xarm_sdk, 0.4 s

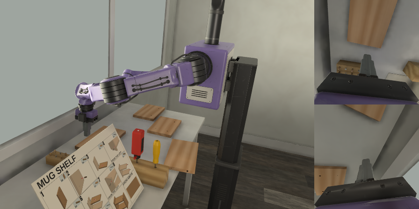R 594 -186 886, 32 -12 -94, 84 50 22, 0. L 549 225 878, -1 -1 -100, -100 -4 1, 0. Base. Camera -124 1179 1458, 31 -89 -34, -93 -35 7
right.set_servo_cartesian([594.4, -186.5, 885.5, 166.6, 15.2, 117.2])
right.set_gripper_position(0)
left.set_servo_cartesian([548.6, 225.2, 877.9, 179.2, -0.4, -87.4])
left.set_gripper_position(0)
base.move(0.0, 0.0, 0.0)

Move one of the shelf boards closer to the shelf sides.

right.set_servo_cartesian([579.2, -130.4, 881.3, 173.6, 5.3, 101.4])
right.set_gripper_position(2)
left.set_servo_cartesian([556.9, 235.6, 855.4, 179.7, 0.0, -88.6])
base.move(0.1, 0.0, 0.0)
